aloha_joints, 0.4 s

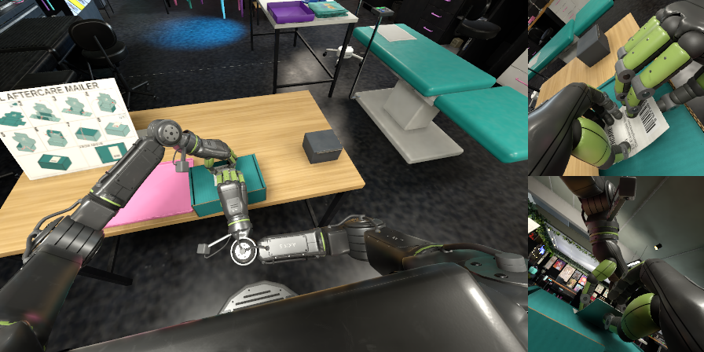R joints 30 15 -88 96 -74 -81 99, 458 38 926, 91 8 -40, 40 3 92, 20, tips 15 29 124, 21 64 125, 4 65 126, -12 65 121, -28 67 110. L joints 50 23 -50 81 75 -71 -42, 516 41 900, 2 -4 -100, -17 99 -4, 33, tips 14 -23 124, 21 -71 125, 4 -71 125, -13 -72 122, -27 -74 109. Torso joints 471. Base. Head -11 54. Camera 95 -14 1430, 57 -11 -81, -20 -98 0
[0.872, 0.403, -0.878, 1.410, 1.308, -1.233, -0.734, 0.34, 0.014, -0.023, 0.124, 0.021, -0.071, 0.125, 0.004, -0.071, 0.125, -0.013, -0.072, 0.122, -0.027, -0.074, 0.109, 0.524, 0.261, -1.535, 1.678, -1.293, -1.412, 1.729, 0.21, 0.015, 0.029, 0.124, 0.021, 0.064, 0.125, 0.004, 0.065, 0.126, -0.012, 0.065, 0.121, -0.028, 0.067, 0.110, 0.471, 0.000, 0.000, 0.000, -0.197, 0.948]

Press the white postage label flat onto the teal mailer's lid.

[0.866, 0.404, -0.879, 1.407, 1.308, -1.230, -0.736, 0.37, 0.019, -0.020, 0.125, 0.021, -0.071, 0.125, 0.004, -0.071, 0.125, -0.013, -0.072, 0.122, -0.027, -0.074, 0.109, 0.512, 0.266, -1.541, 1.694, -1.304, -1.421, 1.720, 0.20, 0.015, 0.030, 0.124, 0.021, 0.064, 0.125, 0.004, 0.065, 0.126, -0.012, 0.065, 0.121, -0.028, 0.067, 0.109, 0.471, 0.000, 0.000, 0.000, -0.196, 0.948]
